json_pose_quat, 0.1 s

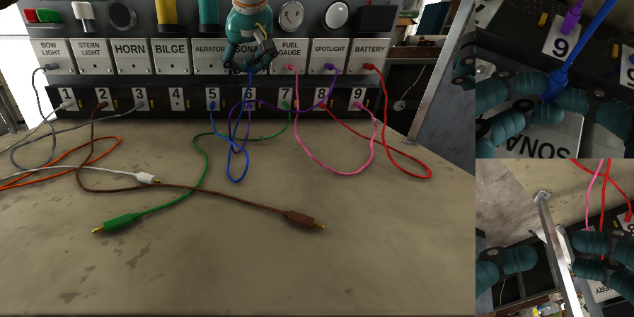R 512 -344 133, 68 0 -73, 26 93 24, 25, tips 0 -22 130, 12 21 131, -12 20 131. L 734 -25 129, 63 -3 -78, -24 94 -23, 0, tips 0 10 130, 12 -13 132, -12 0 127. Base. Head 0 29. Camera 191 0 191, 88 0 -48, 0 -100 0
{"right": {"position": [0.512, -0.344, 0.133], "rotation": [0.359, 0.169, 0.916, 0.066], "gripper": 0.025, "thumb": [0.000, -0.022, 0.130], "index": [0.012, 0.021, 0.131], "middle": [-0.012, 0.020, 0.131]}, "left": {"position": [0.734, -0.025, 0.129], "rotation": [0.325, -0.153, 0.931, -0.068], "gripper": 0.000, "thumb": [0.000, 0.010, 0.130], "index": [0.012, -0.013, 0.132], "middle": [-0.012, 0.000, 0.127]}, "base": [0.000, 0.000, 0.000], "head": [-0.001, 0.499]}

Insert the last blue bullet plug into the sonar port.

{"left": {"position": [0.737, -0.025, 0.130], "rotation": [0.325, -0.153, 0.931, -0.069], "thumb": [0.000, 0.002, 0.124], "index": [0.012, 0.000, 0.124]}}
